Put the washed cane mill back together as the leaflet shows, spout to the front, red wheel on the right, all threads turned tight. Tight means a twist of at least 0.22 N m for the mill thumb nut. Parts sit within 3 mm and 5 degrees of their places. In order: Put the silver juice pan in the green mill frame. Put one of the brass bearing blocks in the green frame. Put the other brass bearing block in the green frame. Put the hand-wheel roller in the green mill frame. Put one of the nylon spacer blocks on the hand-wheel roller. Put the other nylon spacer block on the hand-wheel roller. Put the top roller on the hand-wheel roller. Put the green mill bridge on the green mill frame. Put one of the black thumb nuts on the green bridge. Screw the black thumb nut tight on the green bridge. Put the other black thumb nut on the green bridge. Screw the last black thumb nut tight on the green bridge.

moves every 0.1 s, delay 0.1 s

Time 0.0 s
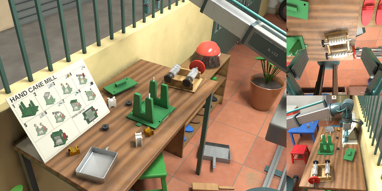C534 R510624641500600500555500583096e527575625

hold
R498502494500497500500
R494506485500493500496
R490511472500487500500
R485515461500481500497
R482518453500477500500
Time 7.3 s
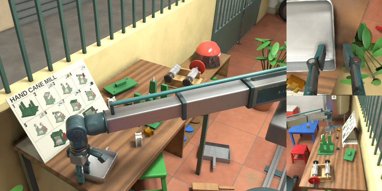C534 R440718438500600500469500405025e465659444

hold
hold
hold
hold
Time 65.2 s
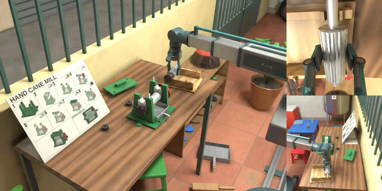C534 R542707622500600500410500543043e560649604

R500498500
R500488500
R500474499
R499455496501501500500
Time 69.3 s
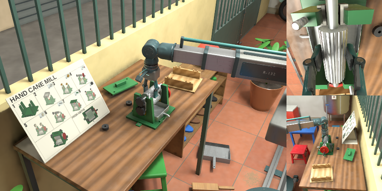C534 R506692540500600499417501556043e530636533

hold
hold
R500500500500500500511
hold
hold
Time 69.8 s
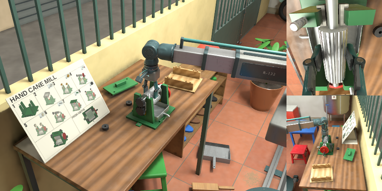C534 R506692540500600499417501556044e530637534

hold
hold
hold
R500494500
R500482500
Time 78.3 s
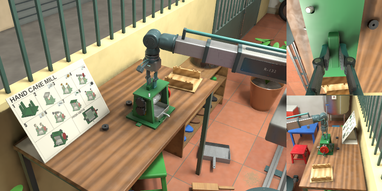C534 R507681542500600500417500556018e531627535

hold
R500501500500500500512
hold
hold
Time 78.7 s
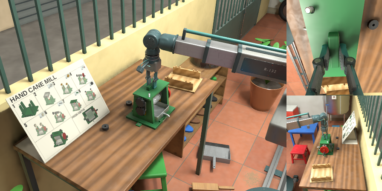C534 R507681542500600500417500556024e531627535

hold
hold
hold
R500493500
R500482500500499500500
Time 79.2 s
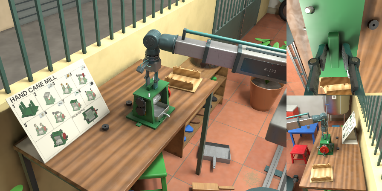C534 R507681542500600500417500556030e531627535

R496472503500495500503
R489467508500488500500
R479474515500482500507
R469487522500477500500
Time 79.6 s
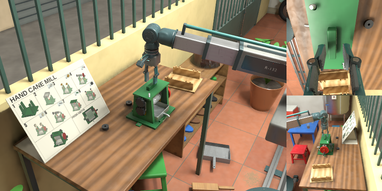C534 R505672544500600500412500548037e529619537

R463502527500476500500
R460513529500475500503
R460521529500475500506
R462526528500475500500
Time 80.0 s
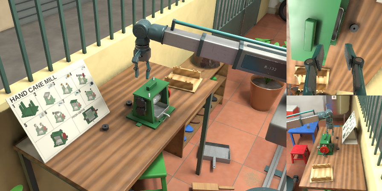C534 R493674552500600500403500523043e517620545

R464530526500475500503
R467535524500475500500
R471539521500474500503
R475544518500474500500
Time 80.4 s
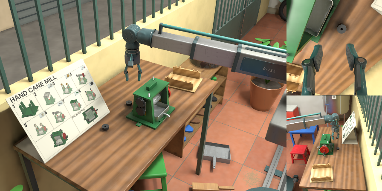C534 R483684560500600500400500496049e506629552

R481546514500475501500
R486548511500476501500
R491544507500480501503
R495539504501485500500
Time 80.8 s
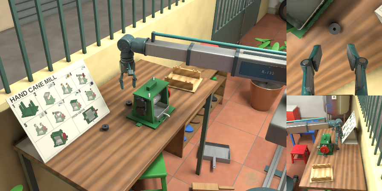C534 R478699564500600499405500470052e501642556

R498528501501491500500
R500517500
hold
hold
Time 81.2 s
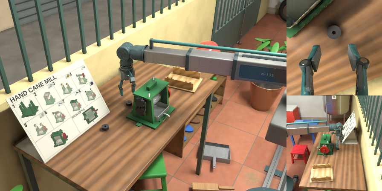C534 R477706565500600500407500463052e500648556

hold
hold
R502508495
R504517491
R505527488
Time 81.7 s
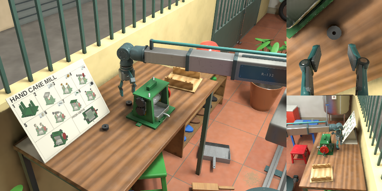C534 R477707564500600500407500463052e501650555

R505532488
R503531492
R502527495
R500518498
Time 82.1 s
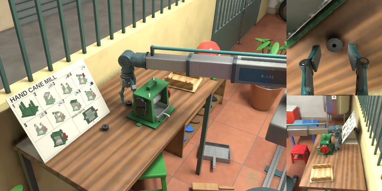C534 R479716561500600500407500463052e502658552

R500510499
hold
hold
hold
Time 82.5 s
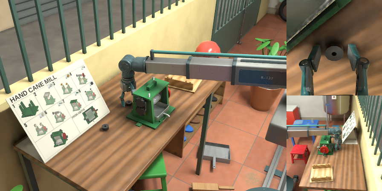C534 R479720560500600500407500463052e502660552

R500500500499500500469
hold
hold
hold
hold
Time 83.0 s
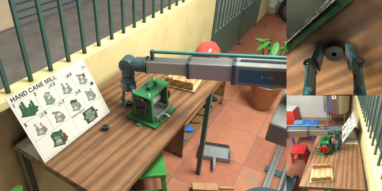C534 R479720560500600499407500463033e502660552

hold
R500498500
R500488500
R500476500
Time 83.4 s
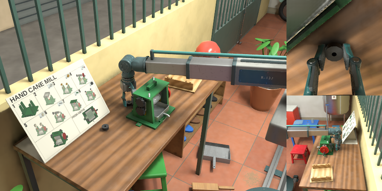C534 R479719560500600499407500463032e502660552

R500459500
R501446499500499500500
R503437496500493500500
R506434492500486500500
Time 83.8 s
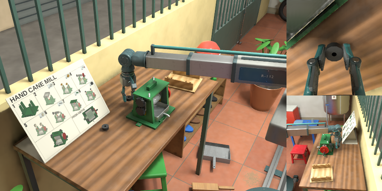C534 R479707560500600499407500462032e502647552

R511436484500480500500
R517440475500477500500
R523446466500476500500
R529453459500476500500
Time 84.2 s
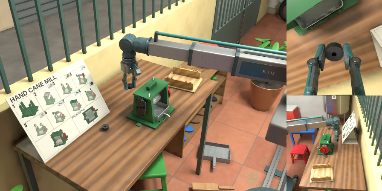C534 R482687555500600500417500444032e507630546

R532460454500476500500
R535466450500477500500
R536471448500477500500
R537477447500477500500
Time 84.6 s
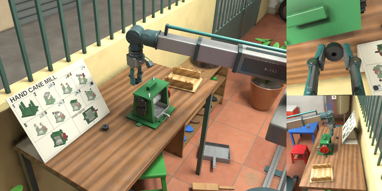C534 R492675541500600500434500425032e517620532

R535486451500478499500
R531497456500480499500
R521509470500486499500
R511517483499492500500
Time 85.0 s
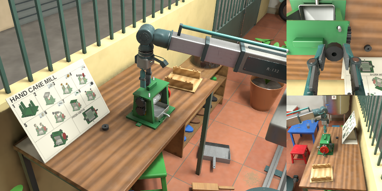C534 R502670526500600501453501412032e527618520

R504516493499496500500
R501510498
hold
hold
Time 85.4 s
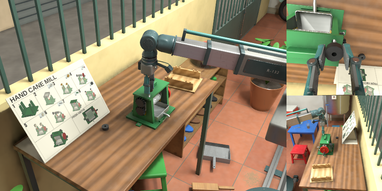C534 R504675523500600500457500410032e528622519

hold
R500506500
R500511500
R500515500
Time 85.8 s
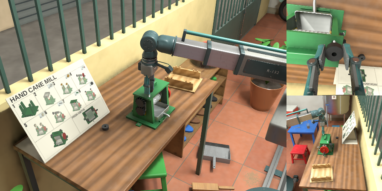C534 R504676523500600500457500410032e528623519

R500516500501504500500
R500512500501523500500
R500507500500545500500
R500503500500564500500
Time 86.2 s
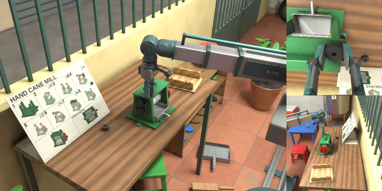C534 R504680523500600500442500419032e528626518

R500502500500573500500
R500502500500576500500
R500502500500577500500
R500502500500577500500
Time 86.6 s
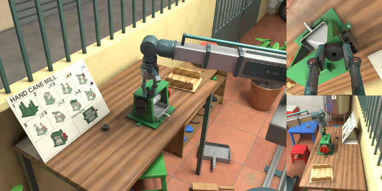C534 R504680523500600500401500483032e528626518

R500502500500578500500
R500502500500578500500
R500502500500578500500
R500502500500577500500
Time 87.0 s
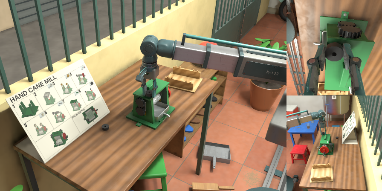C534 R504680523500600500421500561032e528626519

R499502500500577500500
R499502500500577500500
R499502500500578500500
R499502500500578500500
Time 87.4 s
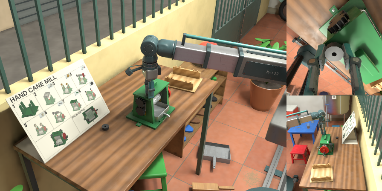C534 R504680523500600500490500599032e529626519

R499502500500578500500
R499502500500578500500
R499502500500578500500
R499502500500577500500
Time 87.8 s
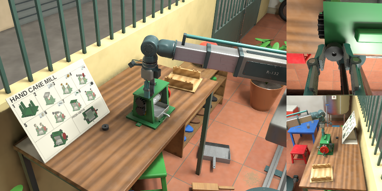C534 R504680523500600500566500575032e529626518

R499502501500577500500
R499502501500577500500
R499502501500578500500
R500502501500578500500
